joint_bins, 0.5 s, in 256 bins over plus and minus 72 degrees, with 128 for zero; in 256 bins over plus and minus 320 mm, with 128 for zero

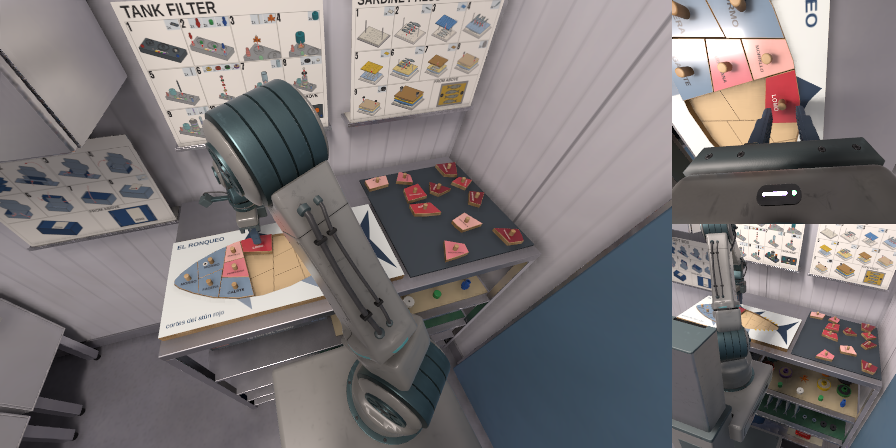R joints -38 29 -17 105 11 48 -72, 511 206 65, 0 0 -100, 100 -5 0, 33. Torso joints 532. Base. Head -17 49. Camera -2 128 641, 63 -19 -75, -29 -96 0

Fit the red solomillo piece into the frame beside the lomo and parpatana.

147 123 120 135 141 125 125 78 128 128 128 128 128 128
